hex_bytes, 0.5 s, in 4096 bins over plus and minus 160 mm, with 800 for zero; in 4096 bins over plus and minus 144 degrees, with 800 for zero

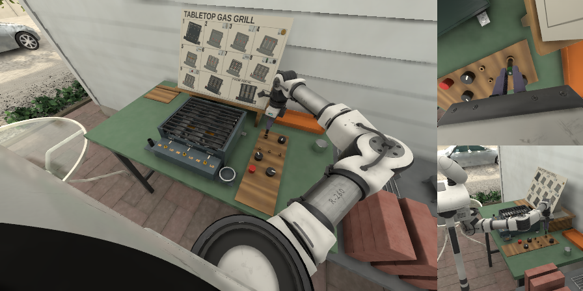R 248 485 534, 1 100 0, 57 -1 82, 13. Base. Head 24 50. Camera 1426, 0 77 64, 100 0 0

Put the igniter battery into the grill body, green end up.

AA25A6334800800800FFF800800800800800
